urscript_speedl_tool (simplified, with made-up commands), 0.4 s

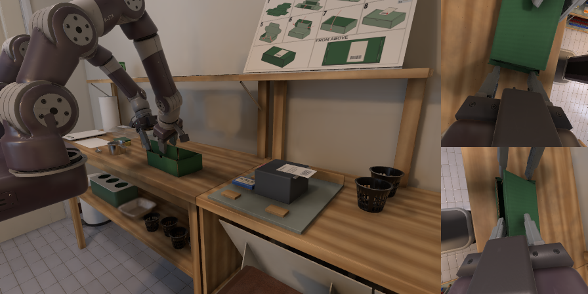R -201 238 894, -20 78 59, 61 -37 70, 41. L -276 266 1005, 35 89 -31, -65 0 -76, 61. Base. Camera 1134, -1 27 96, 100 3 0

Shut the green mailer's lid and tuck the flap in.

right: speedl(in_tool([-0.025, -0.035, 0.043, 0.24, 0.00, 0.17]), a=5)
right: rq_move(147)
left: speedl(in_tool([0.000, 0.001, -0.001, 0.00, 0.00, 0.00]), a=5)
left: rq_move(91)
set_base([0.000, 0.000, 0.000])
